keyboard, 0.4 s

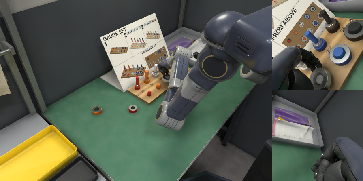R 572 511 1031, -3 100 8, -31 -9 94, 0, tips 21 44 80, 17 48 124, 6 43 74, -10 40 66, -22 39 60. L 170 713 946, -1 100 2, 35 2 -94, 40, tips 15 -19 124, 24 -73 125, 6 -75 125, -10 -43 55, -22 -42 51. Base. Camera 1602, 0 65 76, 100 0 0

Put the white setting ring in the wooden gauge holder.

L> f9 x15
